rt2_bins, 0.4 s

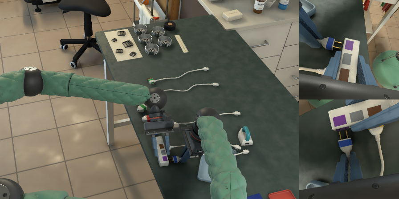R 733 -409 15, -24 22 -94, 70 71 -2, 6. L 700 -332 22, -53 -53 -66, -71 70 0, 34. Camera -147 -793 1210, 61 39 -69, 57 -82 5

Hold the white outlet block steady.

0 125 132 129 128 128 128 255 128 128 128 128 128 128 200
